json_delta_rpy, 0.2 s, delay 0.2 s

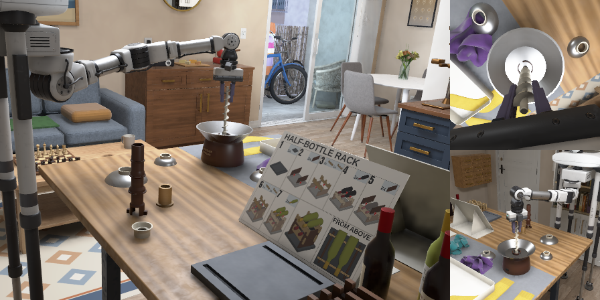R 905 -13 260, -3 -5 -100, -92 40 0, 26. Base. Camera -160 -1459 598, 57 77 -29, 81 -58 7

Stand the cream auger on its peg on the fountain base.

{"arm": {"grip": 0.43}}
